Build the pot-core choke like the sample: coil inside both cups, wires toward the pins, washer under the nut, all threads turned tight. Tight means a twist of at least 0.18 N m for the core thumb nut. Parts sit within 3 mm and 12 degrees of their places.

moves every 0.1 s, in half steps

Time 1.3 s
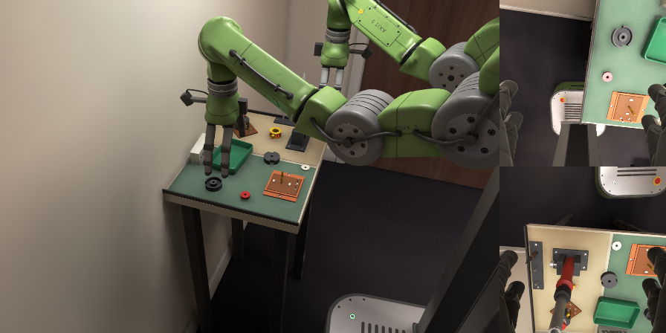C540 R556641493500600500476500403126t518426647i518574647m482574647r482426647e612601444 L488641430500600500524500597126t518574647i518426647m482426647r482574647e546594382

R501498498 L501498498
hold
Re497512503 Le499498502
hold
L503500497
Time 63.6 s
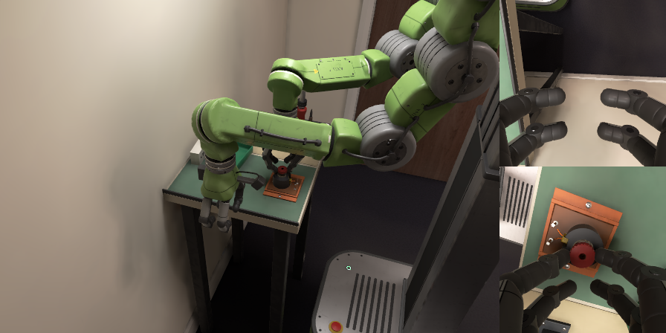C540 R523676460500600500400500498022t518481647i518519647m482515646r482485646e595611487 L487667403500600500468500405030t518523631i518477631m482478630r482523630e563613402

R503500499500496500500t500501500i500498500
R500498500500490500500t500501500i500501500r500501500
R496498499500460500500t500499500m500501500r500499500
R489500498500418500500t500498500i500502500m500502500
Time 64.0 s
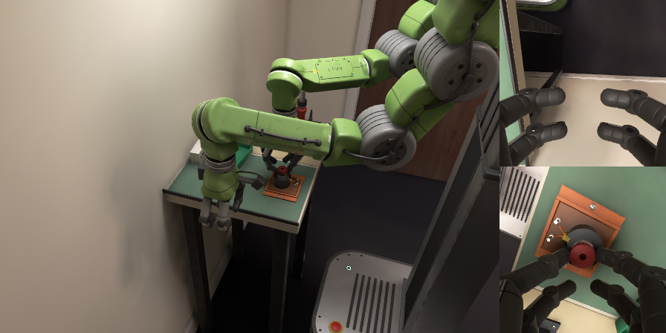C540 R522676460500600500402500479024t518480647i518520647m482516646r482485646e595611487 L487667403500600500468500405030t518523631i518477631m482478630r482523630e563613402

R486500493500388500500t500497500i500502500m500503500r500497500
R485498490500376500500t500497500i500503500m500504500r500497500
R489498488499376502500t500497499m500506500r500494500
R493498486499374502500r500494500
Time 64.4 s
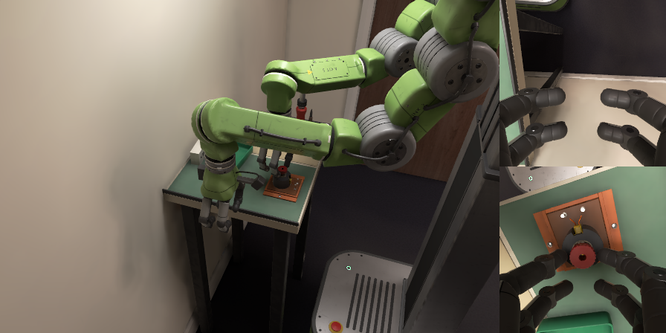C540 R519676458500600500443500418030t518477647i518523647m482520646r482481646e591609485 L487667403500600500468500405030t518523631i518477631m482478630r482523630e563613402

R498498482500376500500
R499498480500374500500
R503498481500376500500
R507498483500376500500e499486494 Le498502499
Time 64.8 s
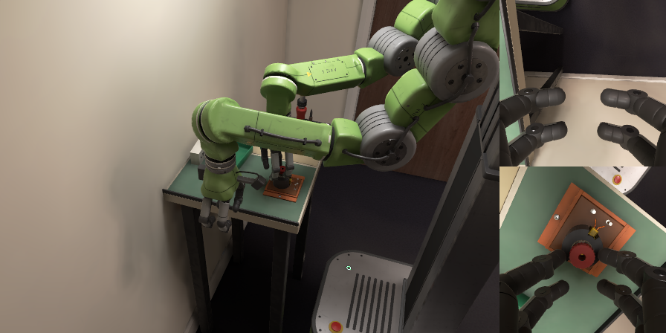C540 R518676454500600500527500404032t518476646i518523647m482523646r482477646e590608483 L487667403500600500468500405030t518523631i518477631m482478630r482523630e563613402

R514500486500376500500m500501500
R518500488500376500500i500500499
R520500492500374500500
R521498494500374500500
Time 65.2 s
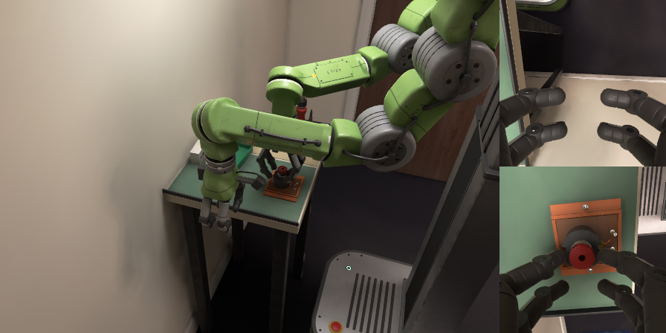C540 R521676451500600500592500460031t518476646i518523646m482524646r482477646e591606483 L487667403500600500468500405030t518523631i518477631m482478630r482523630e563613402

R520498499500376500500
R521498502498376499500
R520500506498376499500
R519500511500374500500
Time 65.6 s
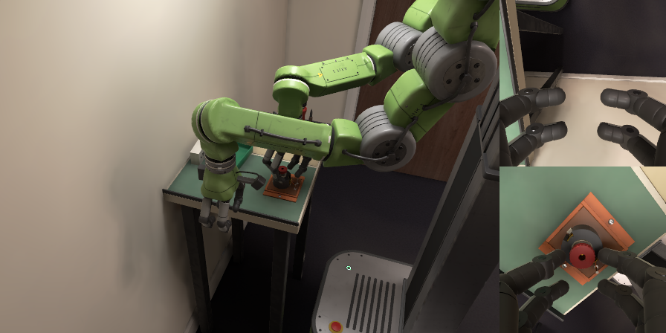C540 R525676452501600500584500555032t518476646i518523646m482524646r482477646e594605484 L487667403500600500468500405030t518523631i518477631m482478630r482523630e563613402

R516498516499374502500
R512498518500376500500
R509500518500376500500
R506500521500376500500
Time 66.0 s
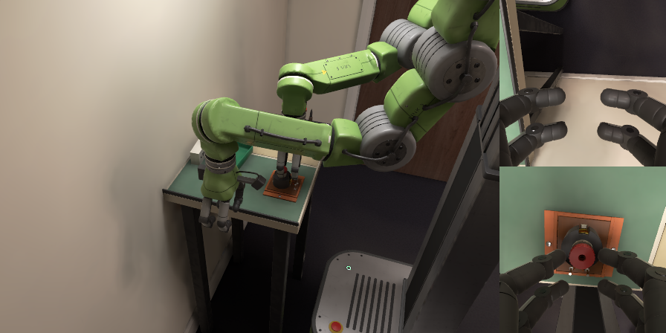C540 R527676455500600500511500599032t518476646i518523646m482524646r482477646e597604486 L487667403500600500468500405030t518523631i518477631m482478630r482523630e563613402

R501498520500374500500e503484507 Le500502500
R497498519500374500500e498482503 Le500504500
R493500517500374500500
R490500515500376500500
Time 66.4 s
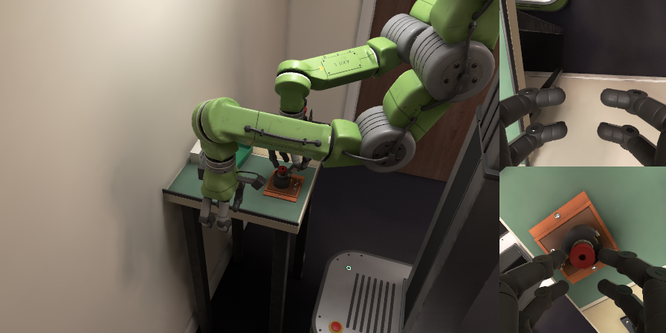C540 R526676459500600500430500571032t518476646i518523646m482524646r482477646e597601487 L487667403500600500468500405030t518523631i518477631m482478630r482523630e563614402

R491498511500402500500
R496498507500448500500
hold
hold
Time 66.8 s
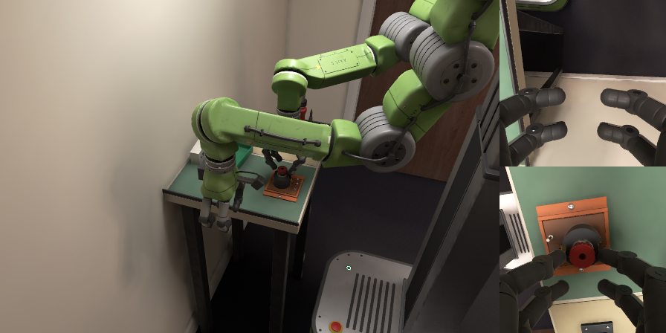C540 R525676460500600500410500544032t518476646i518523646m482524646r482477646e596600487 L487667403500600500468500405030t518523631i518477631m482478630r482523630e563614402

hold
Rt500505500i500496500m500496500r500504500
hold
Ri500496500m500496500
Rt500504500i500496500m500496500r500504500
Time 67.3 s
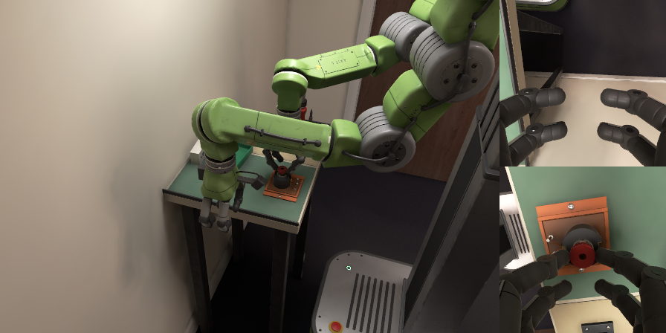C540 R525676460500600500410500544024t518480646i518520646m482520646r482480646e596600487 L487667403500600500468500405030t518523631i518477631m482478630r482523630e563614402

Rt500505498i500493498m500493498r500506498
Rt500517493i500477490m500478490r500522490
Rt500526487i500464480m500466481r500534481
Rt500524488i500466481m500474485r500526485
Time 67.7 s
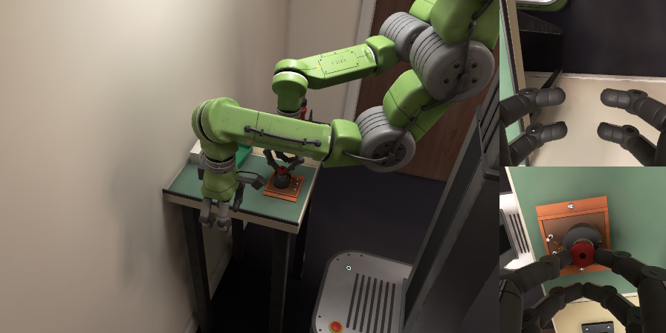C540 R525676460500600500410500544019t518483646i518518646m482505640r482495640e596600487 L487667403500600500468500405030t518523631i518477631m482478630r482523630e563614402

Rt500521491i500470486m500485493r500516493
Rt500514495i500479492m500493498r500507498
Rt500508498i500489497m500502502r500498502
Rt500507498i500490497m500502502r500497502
R505498496499526502500t500507498i500491497m500503502r500496502
R510498492500574500500t500506498i500492498m500504502r500496502
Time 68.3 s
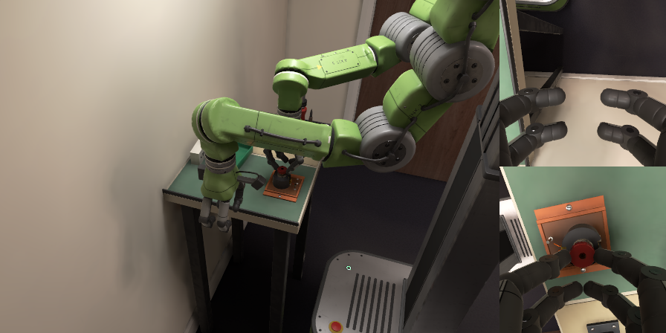C540 R526676459500600500417500555020t518482647i518518646m482508643r482491643e596600487 L487667403500600500468500405030t518523631i518477631m482478630r482523630e563614402

R513500487500610500500t500505498i500493498m500504501r500496501
R513500484500626500500r500497501
R509500482500628500500
R505500482500626500500t501507498i500491498m500499500r500501500
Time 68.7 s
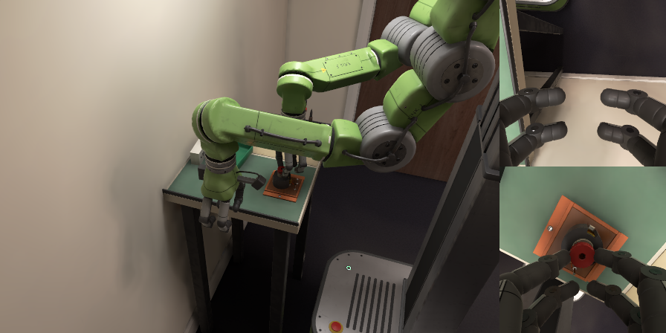C540 R528676456500600500488500599021t518482647i518518646m482512644r482488644e598603486 L487667403500600500468500405030t518523631i518477631m482478630r482523630e563614402

R501500481500626500500t501509497i500488496m500496498r500505498
R495498482500628500500t501511496i500486495m500494497r500507497
R491500484500628500500m500494498
R489500488500626500500m500497499r500503499
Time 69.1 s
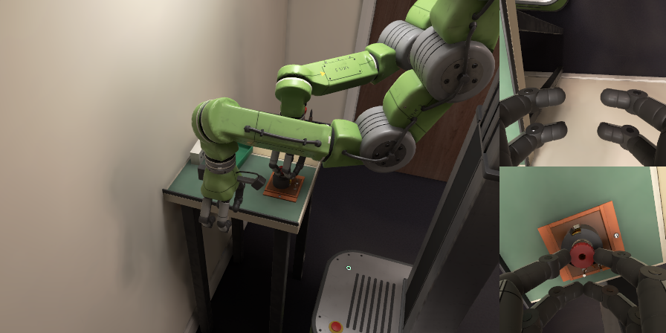C540 R526676452500600500570500571020t519482646i518518646m482507642r482493642e596605485 L487667403500600500468500405030t518523631i518477631m482478630r482523630e563614402

R487500491500626500500t500509497i500488496m500499500r500501500
R484500494500628500500m500501500r500499500
R484498499500628500500t500508497i500489496r500499500
R483498503500626500500i500490497m500502501r500498501
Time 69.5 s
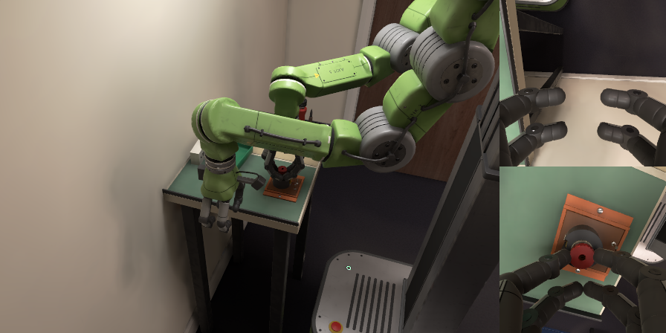C540 R522676451500600500599500490020t518482646i518518646m482508643r482492643e593606483 L487667403500600500468500405030t518523631i518477631m482478630r482523630e563614402

R484500506500626500500
R486500510502626501500i500489496m500500501r500500501
R488498514502628501500
R492498516500628500500
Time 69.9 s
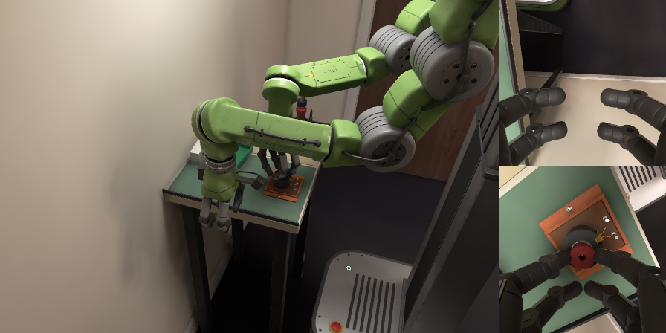C540 R519676453500600500554500416020t518482646i518518646m482508644r482492644e590607483 L487667403500600500468500405030t518523631i518477631m482478630r482523630e563614402

R495500518500628500500
R498500521500626500500t500507498i500491497m500502500r500498500
R503498521500626500500t500506498i500492497
R508498520500626500500i500493498m500503501r500497501
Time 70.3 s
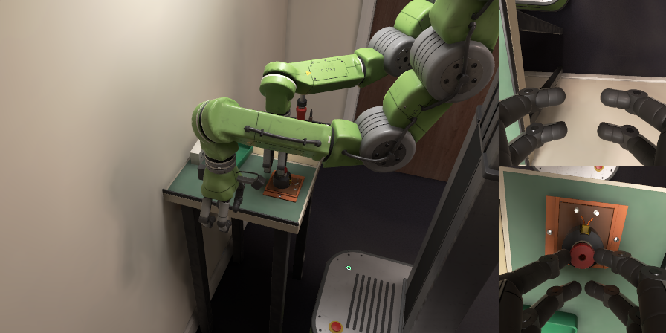C540 R519676457501600500469500405020t518482646i518518646m482510644r482490644e590608484 L487667403500600500468500405030t518523631i518477631m482478630r482523630e563614402

R512500518502626501500i500492497
R514500514502626501500t500508497i500489496m500499499r500501499
R518500512500626500500m500497498r500503498
R521500509499626502500m500497499r500503499
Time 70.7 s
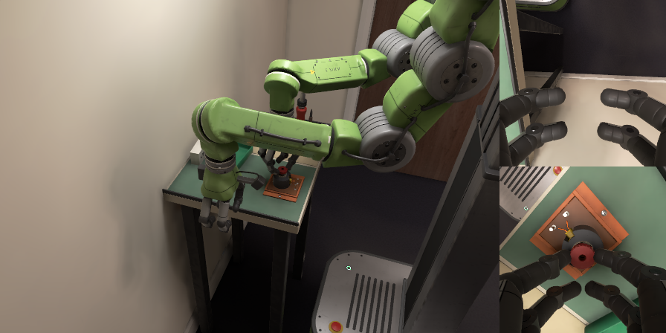C540 R521676460500600500411500454020t518482646i518518646m482509643r482491643e593610486 L487667403500600500468500405030t518523631i518477631m482478630r482523630e563614402

R517500507500600500500t501509497i500488496m500497499r500503499
R511498502500552500500i500487495m500497499r500503499
R504498501500516500500m500498499r500502499
Rt500506498i499491497m500503501r500497501
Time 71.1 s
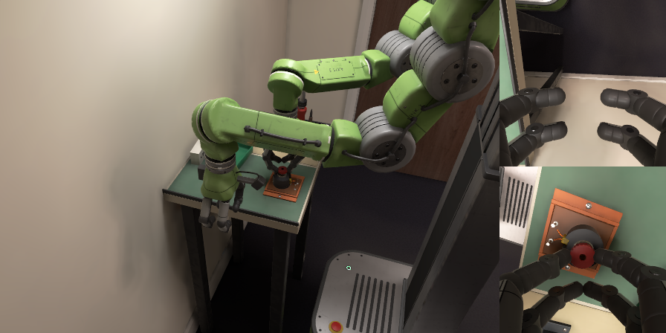C540 R523676460500600500400500499020t519482646i518518646m482507642r482493643e595611487 L487667403500600500468500405030t518523631i518477631m482478630r482523630e563614402

Rt500503499i500495499m500507503r500493503
R502498501500496500500t500502499i500498499m500503501r500497501
R500500500500488500500t500501500i500499500m500498499r500502499
R496500499500460500500t500499500i500501500m500497498r500503498
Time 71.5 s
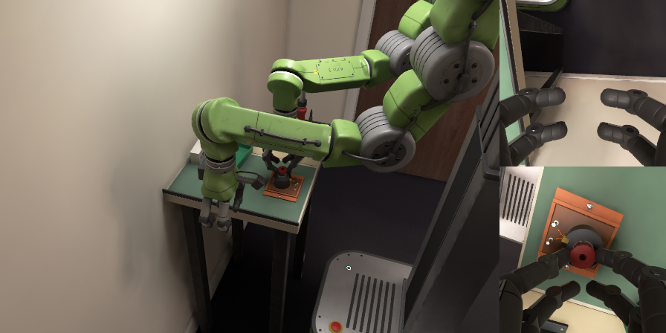C540 R523676460500600500400500492022t519481647i518519646m482510643r482490643e595611487 L487667403500600500468500405030t518523631i518477631m482478630r482523630e563614402

R489498498500418500500t500499500i500501500m500499499r500501499
R484498494500388500500t500498500i500502500m500501500r500499500
R485500490500378500500t500497499i500502499m500503500r500497500
R489500488500374500500t500496500i500503500m500509502r500491502
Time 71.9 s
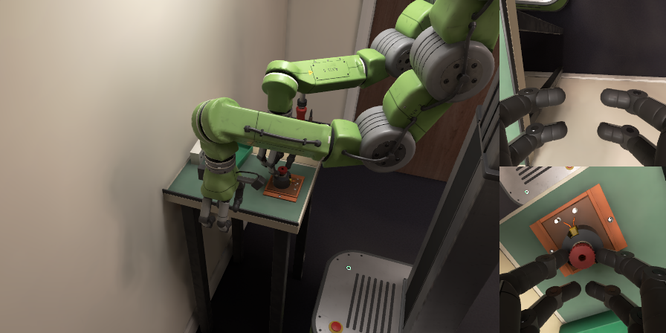C540 R520677459501600500434501425027t519479646i518521646m482511643r482489643e592610485 L487667403500600500468500405030t518523631i518477631m482478630r482523630e563614402

R491498484499376502500m500511503r500489503
R496498481499376502500m500510503r500490503
R501498481500374500500m500507502r500493502e491484492 Le498502499
R507498483500374500500
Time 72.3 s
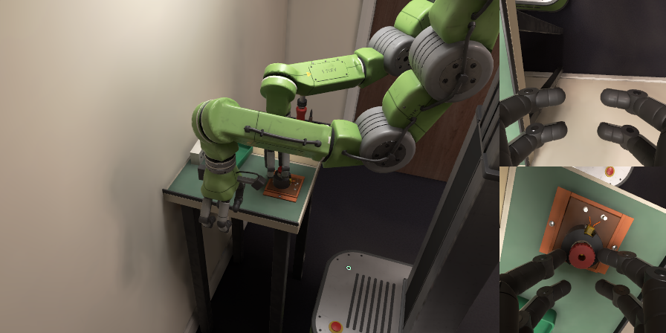C540 R518676455500600500517500401031t519476647i518523646m482522646r482478646e590608484 L487667403500600500468500405030t518523631i518477631m482478630r482523630e563614402

R508498484500376500500
R513500484500376500500
R516500487500376500500r500499500
R520500492500374500500m500501500
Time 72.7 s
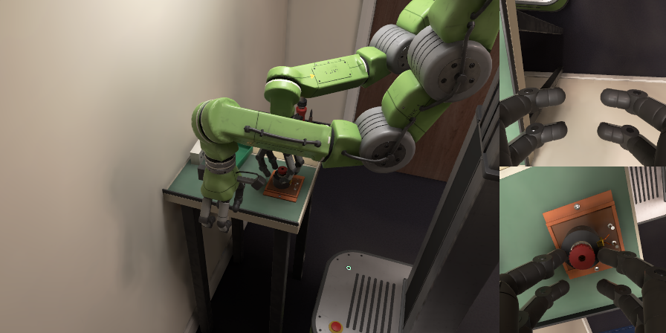C540 R521677452500600500587500450031t519476647i518523646m482523646r482477646e591606483 L487667403500600500468500405030t518523631i518477631m482478630r482523630e563614402

R521498494500376500500
R523498498500376500500
R521498502500376500500
R519500508500376500500
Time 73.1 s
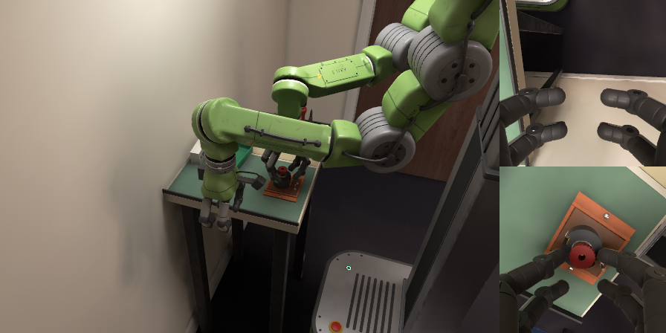C540 R525676451500600501594500535031t519476647i518523646m482523646r482477646e594606484 L487667403500600500468500405030t518523631i518477631m482478630r482523630e563614402

R518500512500374500500
R516498516498374499500
R513498516498376499500
R509498518500376500500e509486508 Le500502500
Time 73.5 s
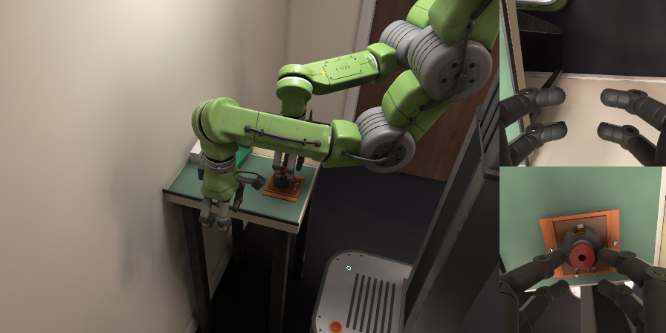C540 R527676454500600500543500590031t519476647i518523646m482523646r482477646e597605486 L487667403500600500468500405030t518523631i518477631m482478630r482523630e563614402

R506500521500374500500
R501500520500374500500
R497500519500374500500
R493498517500376500500
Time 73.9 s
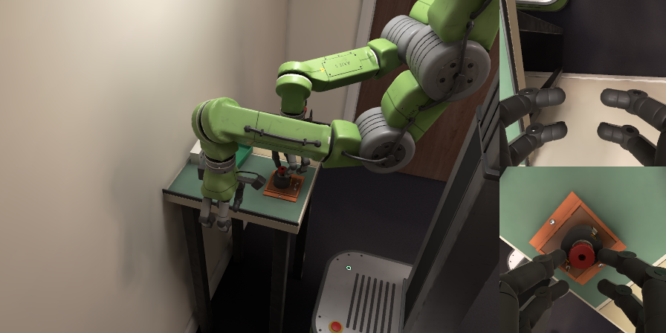C540 R527677458501600500457500590031t519476647i518523646m482523646r482477646e597602487 L487667403500600500468500405030t518523631i518477631m482478630r482523630e563614402

R488498514499376502500
R491498511499402502500
R496498507500448500500
hold
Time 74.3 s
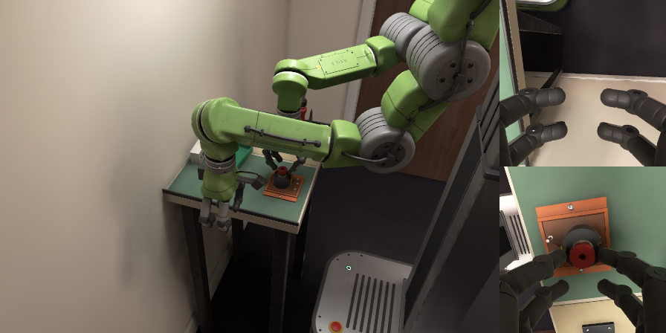C540 R525676460500600500410500544031t519476647i518523646m482523646r482477646e596601487 L487667403500600500468500405030t518523631i518477631m482478630r482523630e563614402

hold
hold
Rt500505500i500495500m500496500r500504500
hold
Rt500505500i500495500m500496500r500504500
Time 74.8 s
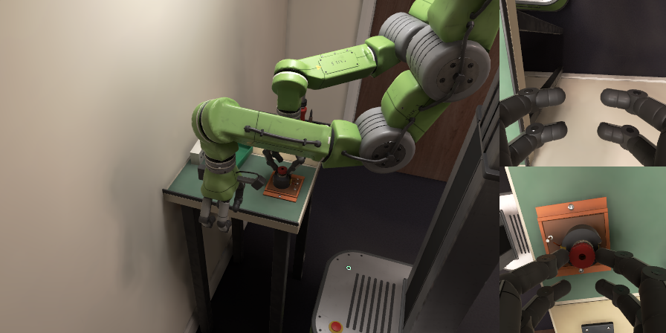C540 R525676460500600500410500544024t519480647i518520647m482520646r482480646e596600487 L487667403500600500468500405030t518523631i518477631m482478630r482523630e563614402

Rt500504500i500496500m500496500r500504500
Rt500506498i500492497m500493498r500507498
Rt500515494i500478491m500480492r500520492
Rt500522489i500469484m500472486r500528485
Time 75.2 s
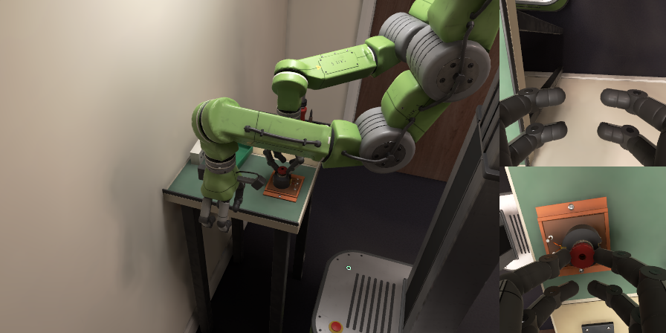C540 R525676460500600500410500544019t519482646i518518646m482508642r482492642e596600487 L487667403500600500468500405030t518523631i518477631m482478630r482523630e563614402

Rt500518492i500474488m500481491r500519491
Rt500517493i500476490m500490496r500510496
Rt500515495i500479492m500494498r500507498
R507498497500526500500t500513496i500481493m500495499r500505499
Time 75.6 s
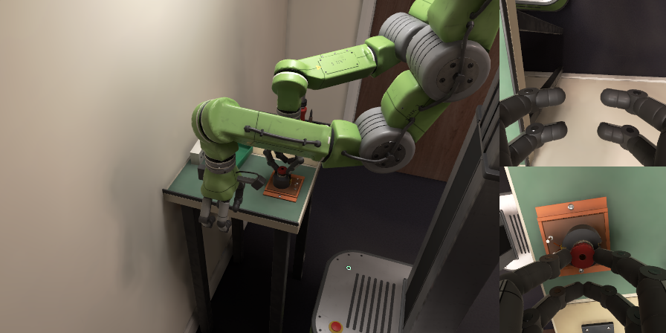C540 R525676460500600500411500546019t519483646i518518646m482506642r482494642e596600487 L487667403500600500468500405030t518523631i518477631m482478630r482523630e563614402

R512500493500574500500t500512496i500483494m500497499r500503499
R515500488500610500500t500509496i500486495m500500501r500500501
R513500484500624500500t500507497i500489496m500503501r500497501
R509500482500626500500t500506498i500492498m500505502r500495502
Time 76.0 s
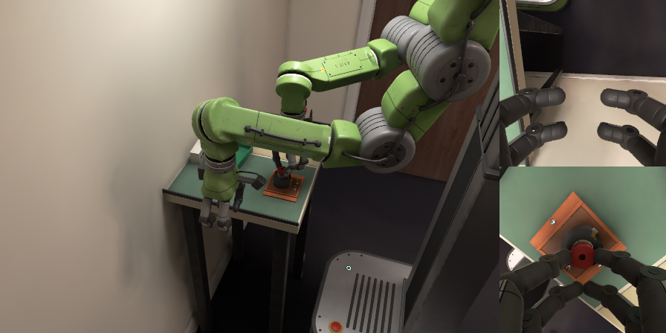C540 R527676458500600500456500590020t519482647i518518646m482507643r482493643e597602487 L487667403500600500468500405030t518523631i518477631m482478630r482523630e563614402

R505500482500628500500t500505499i500494499m500506502r500494502
R501500481500628500500t500504499
R498500482500628500500i500494498
R494500484500626500500m500502500r500498500
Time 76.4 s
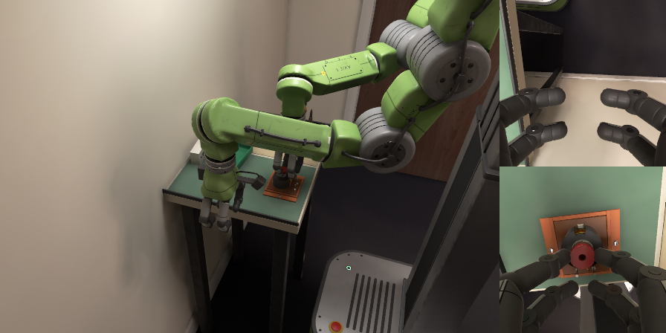C540 R527676454500600500543500590021t518482647i518518647m482513645r482487645e597604485 L487667403500600500468500405030t518523631i518477631m482478630r482523630e563614402

R490500486500628500500
R487500491500626500500
R484500494500628500500t500506498i500492497m500498499r500502499
R482500498500628500500t500508497i500489496m500495498r500505498
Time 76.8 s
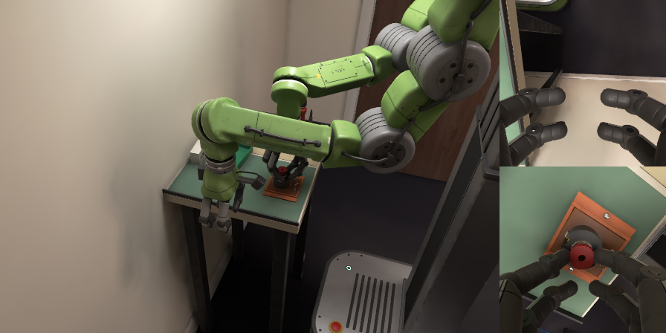C540 R524677451500600500597500523020t518482647i518518647m482514645r482487645e593606484 L487667403500600500468500405030t518523631i518477631m482478630r482523630e563614402

R483500501500626500500t500509497i500488496m500494498r500506498
R484498506500626500500t500509497i500487496
R485498512500628500500
R488500514500628500500i500489496
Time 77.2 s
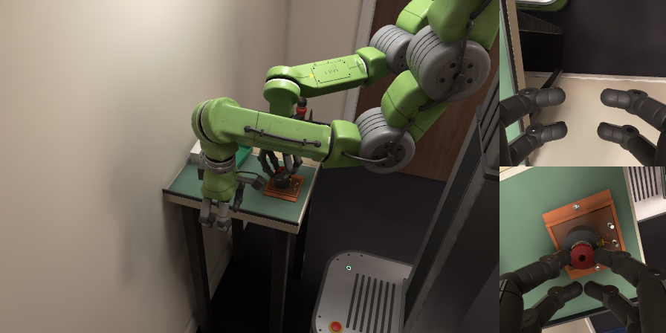C540 R520677452501600500571499430020t518482647i518518647m482508643r482492643e590607483 L487667403500600500468500405030t518523631i518477631m482478630r482523630e563614402

R492500516502626501500t500507498i500490497m500501501r500499501
R495500518502626501500t500506498i500491497m500503501r500497501
R498498521499626502500i499492498m500504502r500496502
R503500521499626502500t501505498i499494498m500504501r500496501
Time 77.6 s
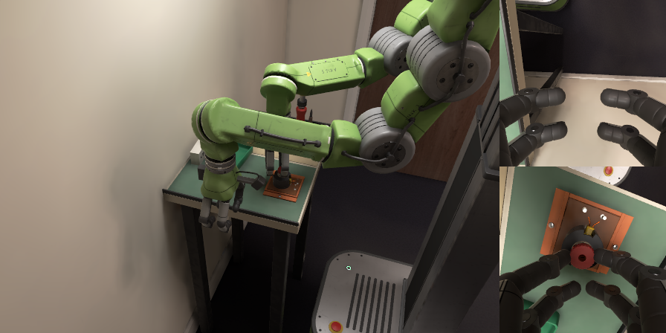C540 R518677455500600500502500400020t518482647i518518647m482510644r482490644e590608484 L487667403500600500468500405030t518523631i518477631m482478630r482523630e563614402

R508500520500626500500i499494498m500503501r500497501
R511500519500628500500
R516500516500628500500i499491498m500499500r500501500
R518500512500626500500t500507498i499489497m500497499r500503499
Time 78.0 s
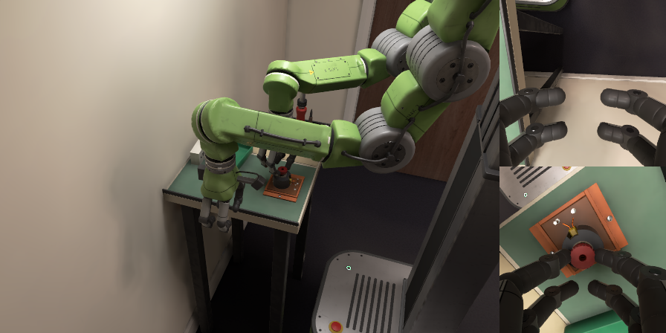C540 R521677459500600500416500445020t519482647i518518647m482512645r482488645e593610486 L487667403500600500468500405030t518523631i518477631m482478630r482523630e563614402

R519500508500626500500t500508498i499487496m500495499r500505499
R517500507500600500500i499488496m500497499r500503499
R511500502500552500500t500507498i499490497m500499500r500501500
R504500501t500506498i499492498m500503501r500497501
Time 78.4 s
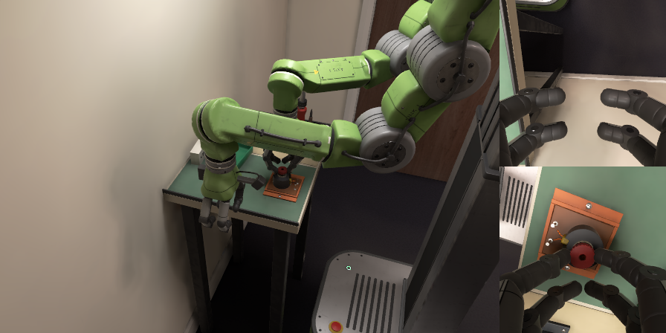C540 R523677460500600500400500498020t519482647i518518647m482509644r482491644e595611487 L487667403500600500468500405030t518523631i518477631m482478630r482523630e563614402

R502500501500502500500t500504498i499494498m500505501r500495501
Ri499495498m500505501r500495501
Rt500503499i499496498m500504501r500496501
R502500501500496500500t500502499i500498499m500501500r500499500
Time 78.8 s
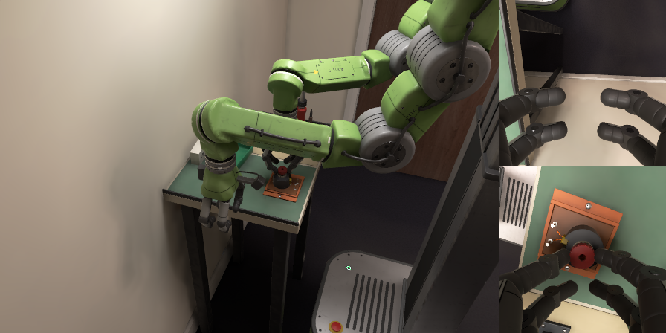C540 R523677460500600500400500499021t518482647i518518647m482514645r482486645e595611487 L487667403500600500468500405030t518523631i518477631m482478630r482523630e563614402

R500498500500488500500t500500501i500500501m500497499r500503499
R496498499500460500500t500499500i500501500m500498499r500502499
R489500498500418500500t500498500i500501500m500500499r500500499
R486500493500388500500i500502499m500502500r500498500
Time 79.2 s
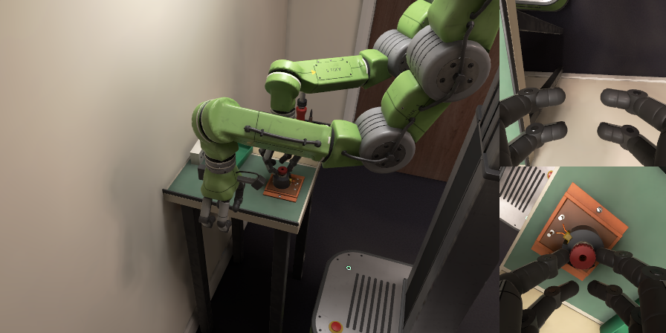C540 R521677460501600500408501460025t518480647i518520647m482513644r482488644e594611486 L487667403500600500468500405030t518523631i518477631m482478630r482523630e563614402

R485498490500378500500t500497500i500502500m500503501r500497501
R487498487499376502500t500496500i500504500m500508502r500492502
R494498484499374502500t500497500i500503500m500508502r500492502
R498498482500374500500m500507501r500493501
